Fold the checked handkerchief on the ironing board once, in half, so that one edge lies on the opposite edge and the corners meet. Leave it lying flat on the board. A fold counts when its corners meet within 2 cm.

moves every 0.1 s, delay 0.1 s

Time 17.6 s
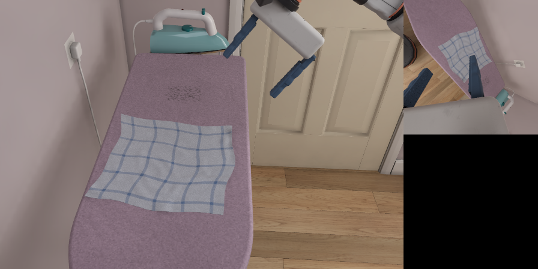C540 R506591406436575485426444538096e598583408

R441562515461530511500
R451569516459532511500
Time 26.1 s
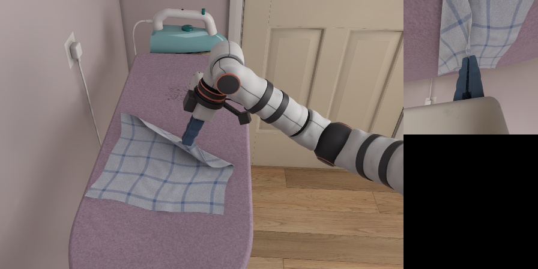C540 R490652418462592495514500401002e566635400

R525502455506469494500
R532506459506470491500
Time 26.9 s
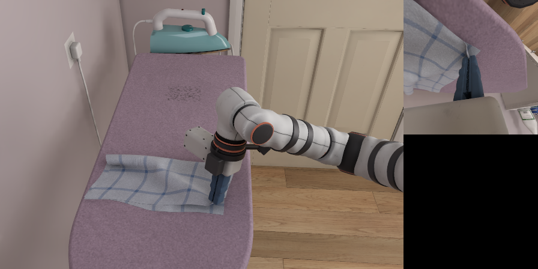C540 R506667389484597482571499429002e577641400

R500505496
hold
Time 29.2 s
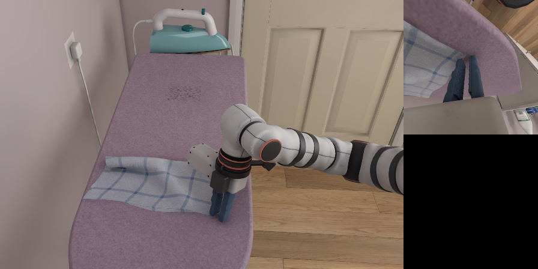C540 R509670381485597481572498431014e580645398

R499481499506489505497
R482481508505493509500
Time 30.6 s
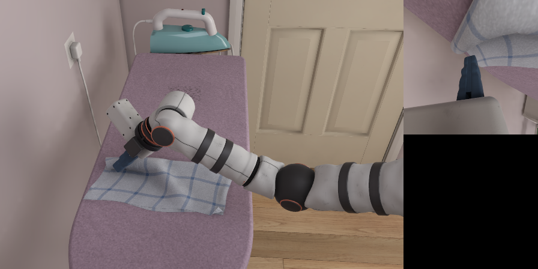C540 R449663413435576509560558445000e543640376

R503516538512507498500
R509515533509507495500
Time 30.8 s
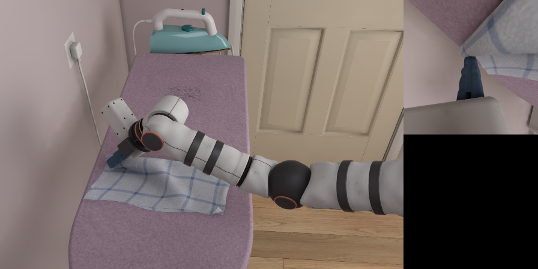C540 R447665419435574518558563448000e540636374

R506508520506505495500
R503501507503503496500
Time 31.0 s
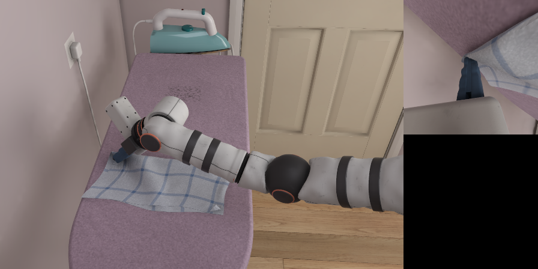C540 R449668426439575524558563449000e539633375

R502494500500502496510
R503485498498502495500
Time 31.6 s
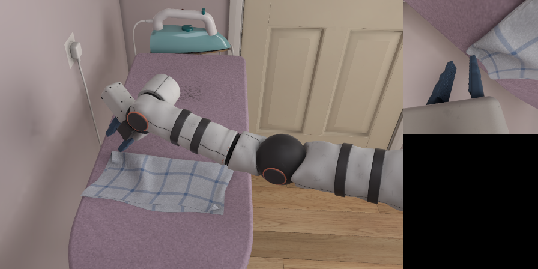C540 R452658425453585523564551443040e534620374

R533468481490502481500
R523479486493501487500
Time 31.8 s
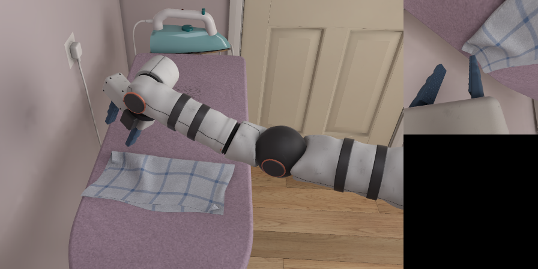C540 R458651422465592518569538439060e533616374

hold
R504499498
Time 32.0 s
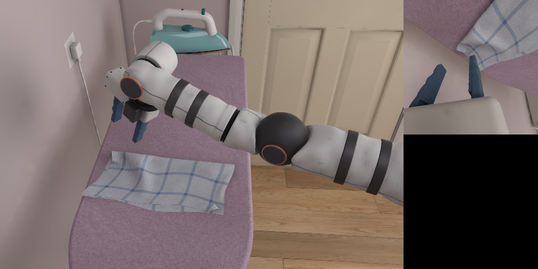C540 R462648420472595514572531437060e532608373

R502500499
hold
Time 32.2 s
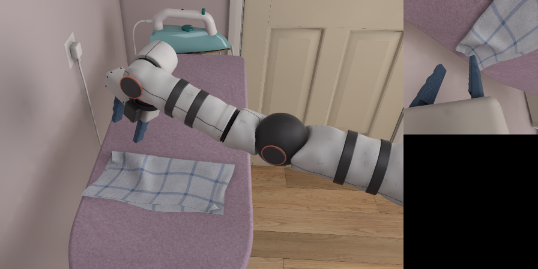C540 R462648420472595514572530437060e532609373

R503500498499501500481
R511504494493504502500
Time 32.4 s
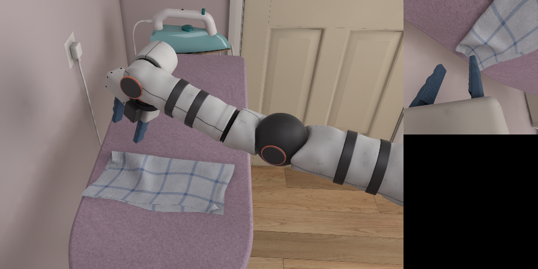C540 R462648420472595513572530437060e532609373

R521508491487507503500
R526511489484507503468
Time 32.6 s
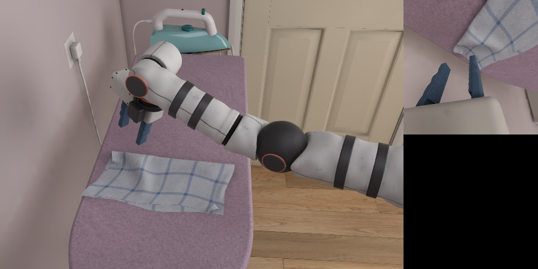C540 R465649418471595508569527432042e533614375

R533514486484507503500
R541517482486507502474
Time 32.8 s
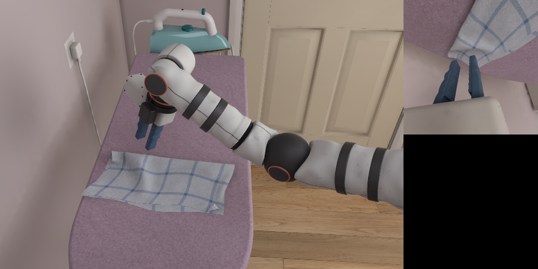C540 R473653416468595497562519424018e542630382

R546519479490508499500
R549521477493509494500
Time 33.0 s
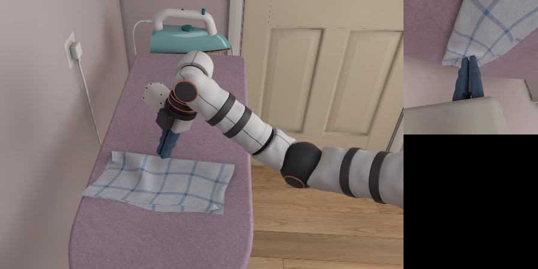C540 R480656413467594492559514420000e547635386

R548522475495511491500
R543522474497512489500
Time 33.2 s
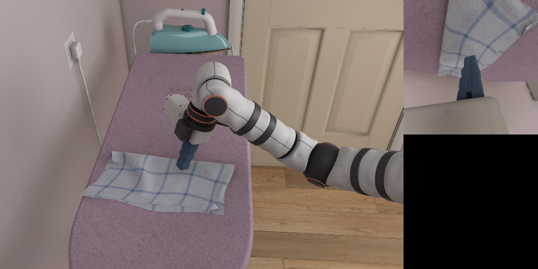C540 R490661408471595491553509416000e560642392

R533520474498510490500
R521517475497506493500
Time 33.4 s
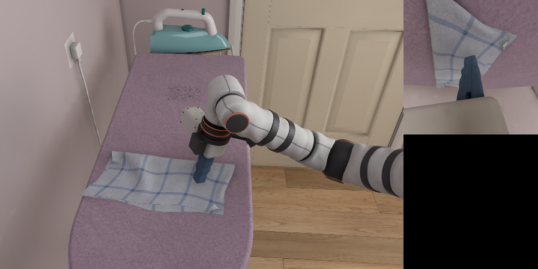C540 R499666403477597493545504411000e570643397

R512512475
R508506475
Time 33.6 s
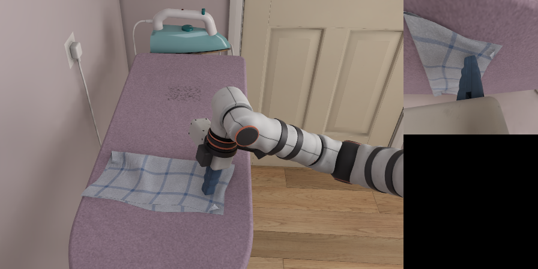C540 R503669398480598492542501409000e574645397

R507502475499499500500
R506501475498498501500
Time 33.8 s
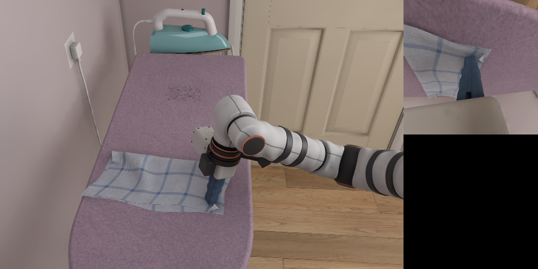C540 R504670391480598491542500409000e576647396

R504501482498499501500
R502502491499501501500
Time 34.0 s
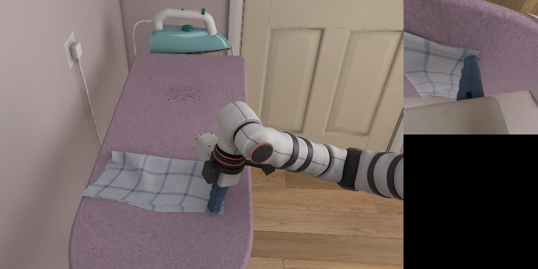C540 R505670387479597490543500410000e577648395

R501502496500502501500
R502502497
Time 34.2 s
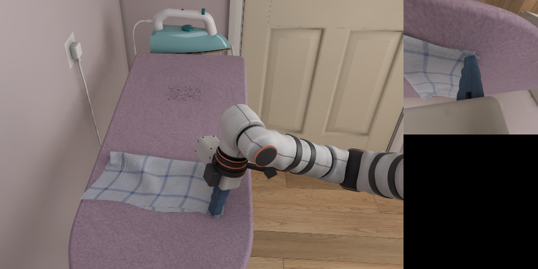C540 R506670386478597490542500409000e578648395

R503500496499500500500
R503495494498498499510
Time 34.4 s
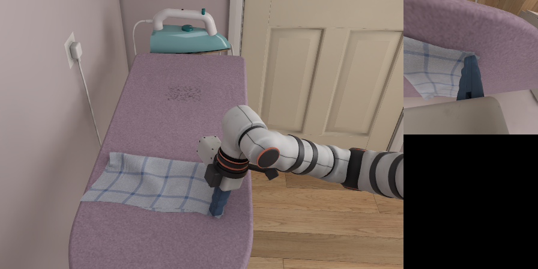C540 R506670386478597490542500409000e579648396

R504489498498498498500
R506482504500499497535
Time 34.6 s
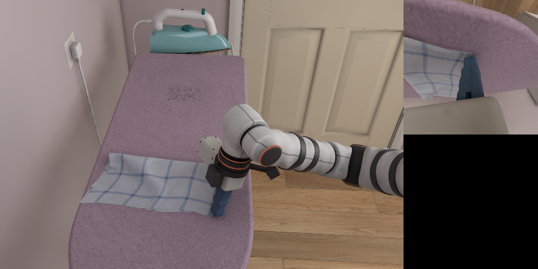C540 R507669385479597488543498410004e579647397

R508474502500497497500
R509466495499494498535
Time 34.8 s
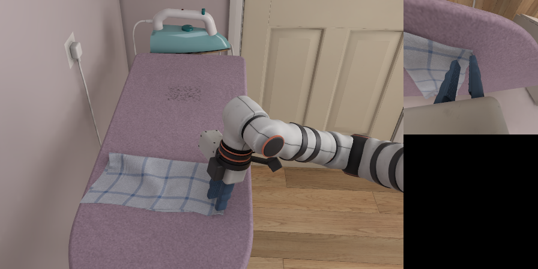C540 R508665386481598488544497410035e580643400

R511461488498492498500
R514458482497490499500
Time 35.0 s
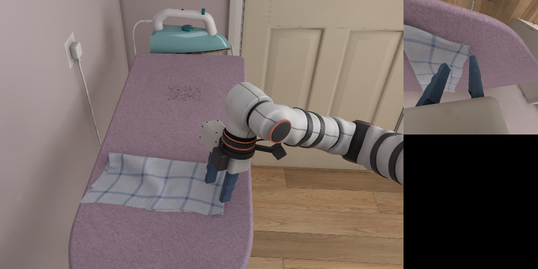C540 R510657385483598486548496413060e579636404

R512468484498492499500
R506485492499496499500
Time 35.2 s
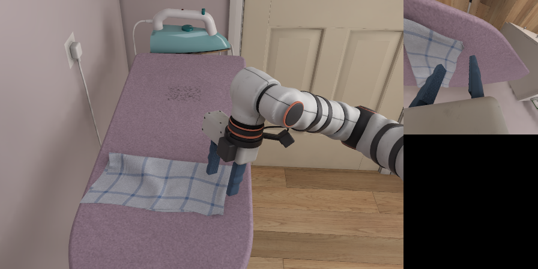C540 R514648381485598484555495416060e579630407

hold
hold
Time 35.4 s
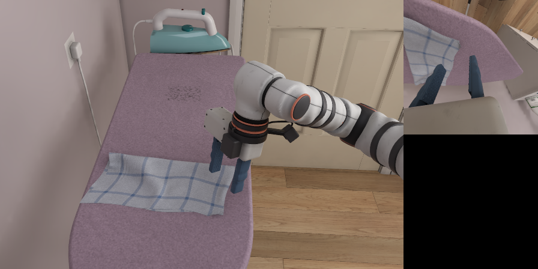C540 R515646380486598483556494417060e578628407

R500500499
hold
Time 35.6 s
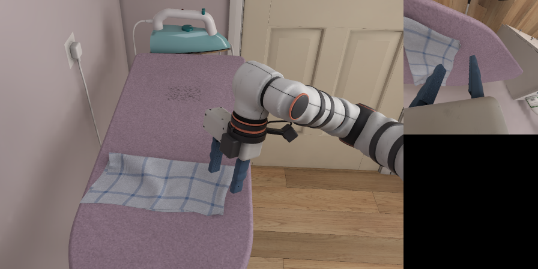C540 R514646380486598483556493417060e578628407

R496501500500498502482
R478507506501491508500
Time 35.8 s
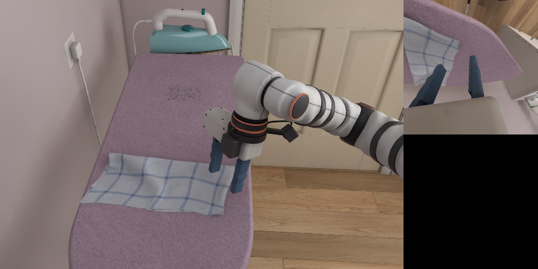C540 R514646380486597483556494418060e578628407

R461514512502485514462
R450519514504482516500
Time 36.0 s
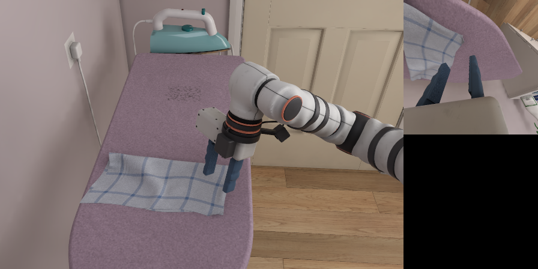C540 R508648382480596482564499423038e576632405

R446520516507483516482
R445520516510488512500
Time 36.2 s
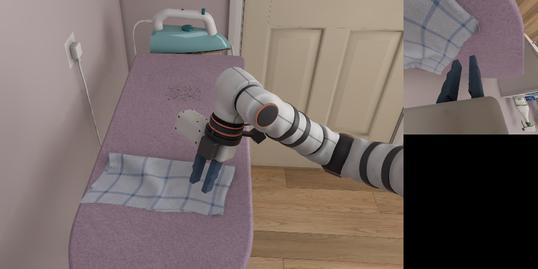C540 R497653386471594481573509433018e570641398

R445521517514493507493
R445521515519496503500
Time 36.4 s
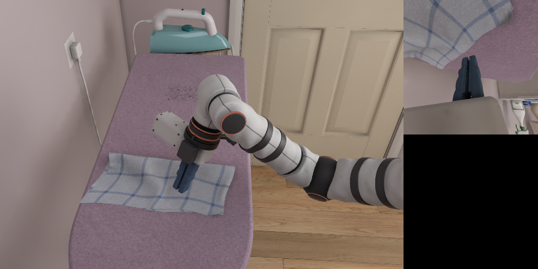C540 R485657390466593485577519439000e560647388

R448518513522498500500
R453512510521499501500
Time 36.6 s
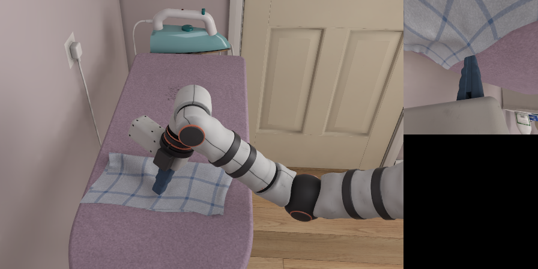C540 R473662393465594497579527445000e548646375

R462508508518499503500
R480511510513500501500
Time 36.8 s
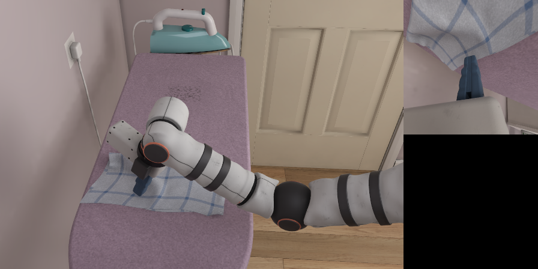C540 R463664395465593510579535450000e540642367

R495515511508502498500
R501513508504502498500
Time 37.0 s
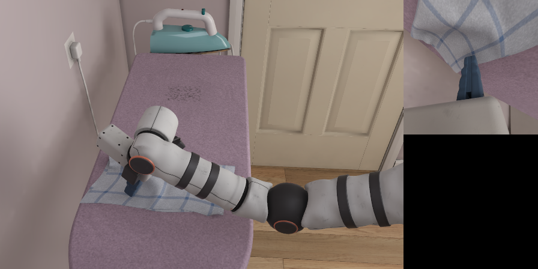C540 R460667398466593517580538453000e537639363

R501508504501501499500
R503503505501501499500
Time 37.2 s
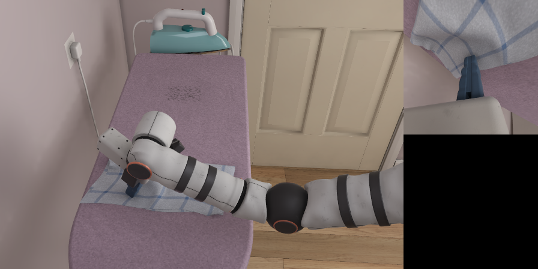C540 R460670399468593519580537452000e537639363

R504501507501501500500
R503498505
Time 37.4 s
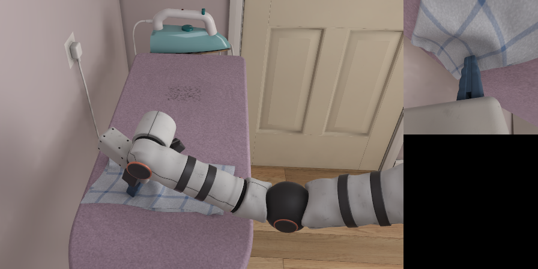C540 R460670400468593520579537452000e537639363

R502492502501500501510
R503483502504501502500
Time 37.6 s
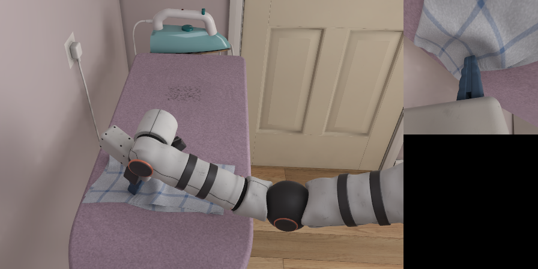C540 R461669402468592520579538452000e537639364

R507475500506502502535
R514470492506503500500
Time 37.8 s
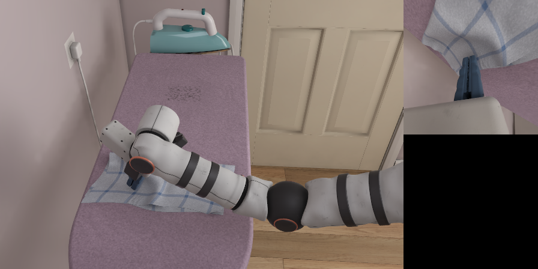C540 R462665402466591523578541453011e538639364

R521468485505504498537
R526464483504506498500
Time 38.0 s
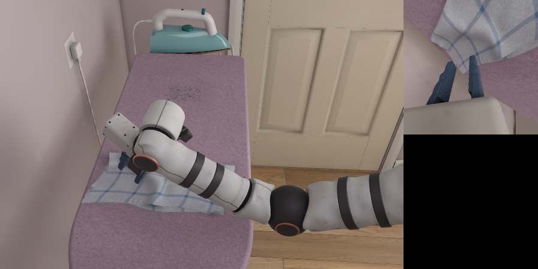C540 R466657399468590529576543452050e538641362

R526464486504506499500
R516478492502504499500
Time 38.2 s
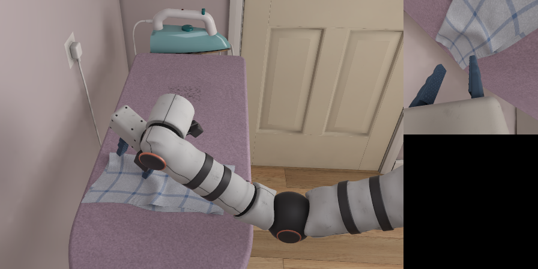C540 R471650397469589532575544450060e538642360

R506493498
hold
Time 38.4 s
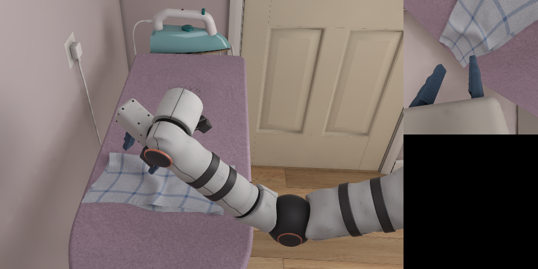C540 R473647396470589534574544449060e537642359

hold
R481509505502497502470
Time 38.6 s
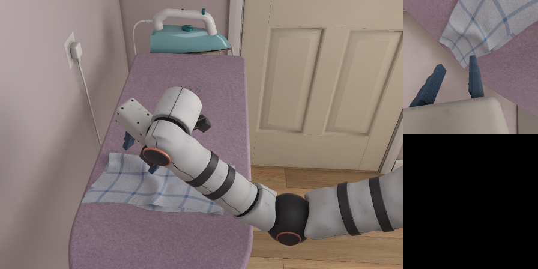C540 R473647396471589534574544449060e537641359

R461519511503494506460
R451526515503492509460
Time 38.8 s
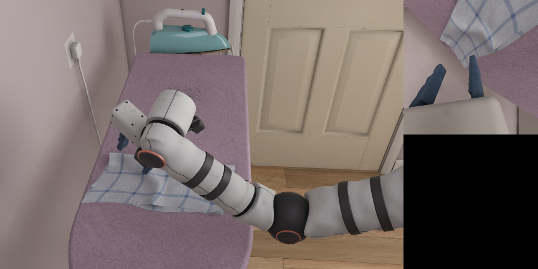C540 R467650398468588534574546452056e537640359

R449528515503491513460
R452526510502491515479
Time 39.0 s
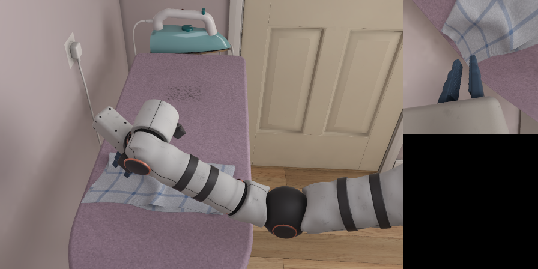C540 R456656401460585534574552457014e535638360

R459523505501492516500
R474520502500495511500
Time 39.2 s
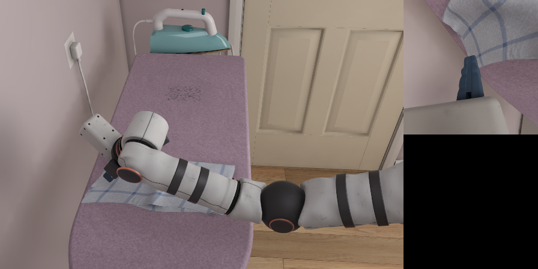C540 R446662403449580531571560462000e534635361

R490518502500498505500
R498512501
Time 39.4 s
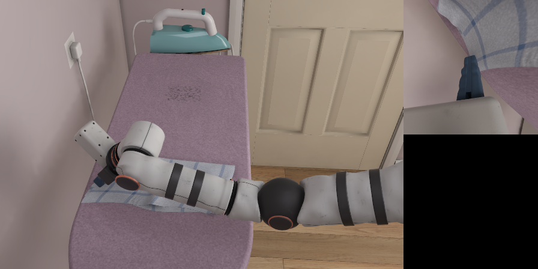C540 R441666404444577530568564464000e534634361

R501508501500500500500
R501503505
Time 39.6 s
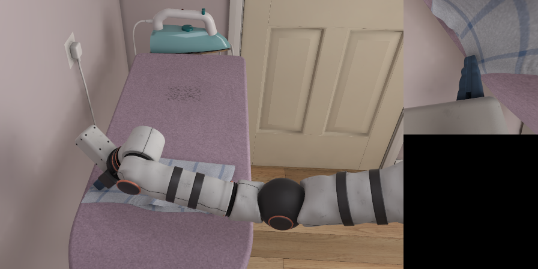C540 R441669404443577529568564464000e534634361

R501502508
R501502510501500501500
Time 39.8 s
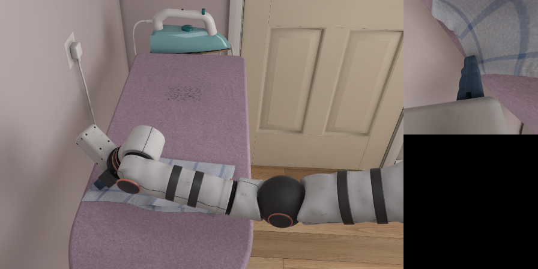C540 R441669406443577529568564464000e534633362

R501501509
R501498504500499501500
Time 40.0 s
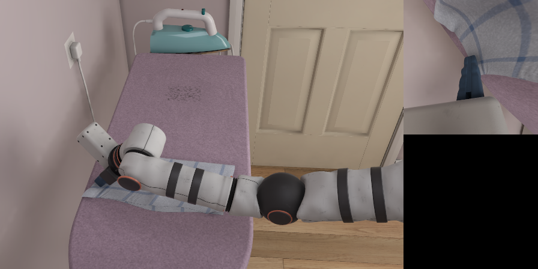C540 R441669408442576530567565465000e533632363

R501493499498499502500
R507482496495501501500
